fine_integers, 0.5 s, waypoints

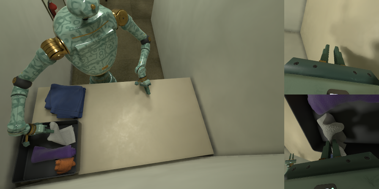R 297 -576 133, 26 38 -89, -51 -73 -46, 8. L 502 171 84, 74 -14 -66, -67 1 -75, 16. Base. Camera 782 -304 1186, -25 35 -90, 67 73 10
29717,-57577,13305,-25506,8017,-1951,799,50187,17147,8395,-16982,18226,-9106,1626,0,0,0

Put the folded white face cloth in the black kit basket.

25408,-63569,5345,-28806,9061,-496,492,50187,17166,8395,-16978,18240,-9099,1626,3,2,1
